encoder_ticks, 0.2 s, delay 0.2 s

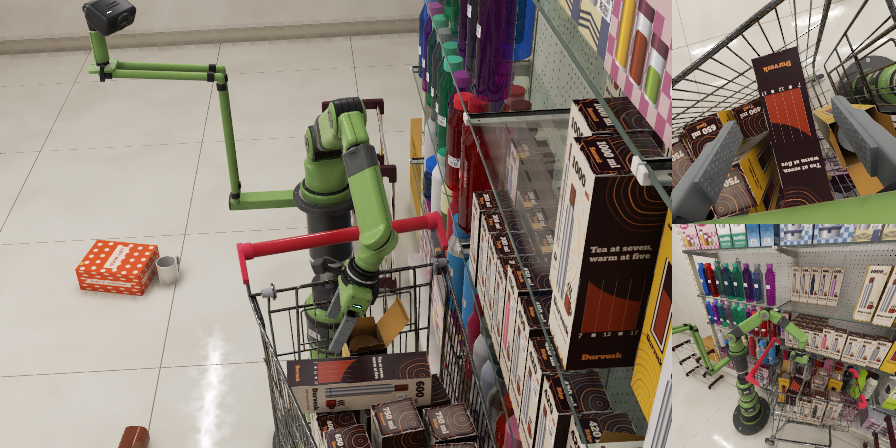R joints -10 48 77 -46 71 -86, 494 -1 386, 1 -39 -92, -100 -2 0, 92. Camera 1777 -2 1523, -82 1 -57, 4 100 -4
1930,2600,2928,1525,2860,1069,92

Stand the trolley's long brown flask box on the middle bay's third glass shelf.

1914,2738,2913,1433,2785,1219,92
